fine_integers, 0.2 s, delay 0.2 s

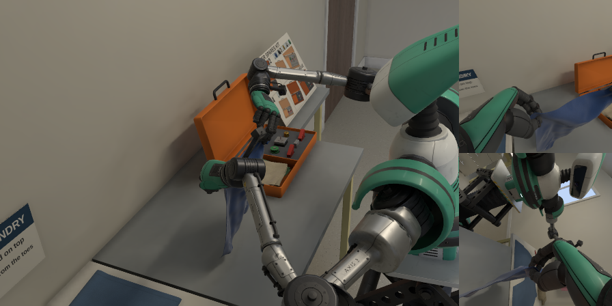R 479 -93 1101, 13 59 -80, -84 49 23, 0, tips 16 43 122, 23 55 124, 6 54 123, -10 43 56, -22 42 51. L 482 142 1097, 11 -54 -84, -99 2 -14, 0, tips 17 -43 122, 23 -56 124, 6 -54 124, -10 -43 56, -22 -42 51. Base. Camera -44 1103 1838, 40 -76 -51, -90 -43 -6
47895,-9274,110077,-12334,23395,6785,0,1559,4344,12175,2308,5483,12413,555,5415,12307,-1001,4340,5576,-2170,4154,5086,48202,14241,109729,18903,-19977,6949,0,1654,-4267,12205,2296,-5603,12437,580,-5376,12378,-1015,-4264,5570,-2185,-4178,5086,0,0,0

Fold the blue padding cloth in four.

48007,-9221,110010,-12331,23406,6781,0,1674,5056,11901,2213,5015,12232,549,5120,12174,-1014,4368,5554,-2128,4153,5087,48314,14305,109649,18907,-19964,6944,0,1671,-5125,11867,2216,-5134,12273,534,-5003,12212,-1034,-4288,5536,-2144,-4177,5088,38,13,1
